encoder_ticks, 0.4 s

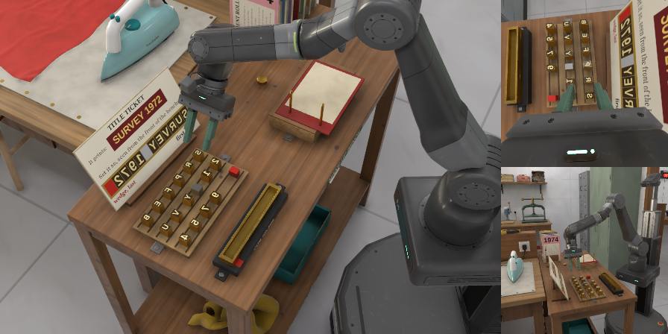R joints 17 41 67 34 68 91, 642 -119 93, 27 45 -85, 86 -51 0, 38. Torso joints 361. Base. Camera 533 725 1124, -1 -60 -80, -100 2 -1
2247,2519,2806,2432,2818,3088,38,361,0,0,2048

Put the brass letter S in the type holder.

2256,2563,2810,2444,2784,3051,32,361,0,0,2048
